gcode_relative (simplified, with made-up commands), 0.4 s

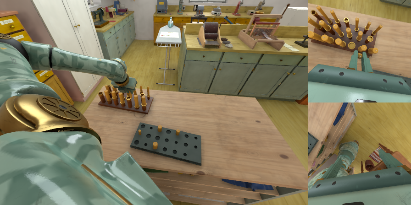R 329 -336 368, 0 1 -100, 0 -100 -1, 110. L 373 533 183, 38 26 -89, 55 -83 -1, 12. Base. Camera 95 58 612, 50 51 -70, 71 -70 0

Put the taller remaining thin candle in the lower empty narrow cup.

T2 G91 G1 X-1.1 Y92.2 Z15.5 A-0.3 B-0.1 C11.4 S0.2
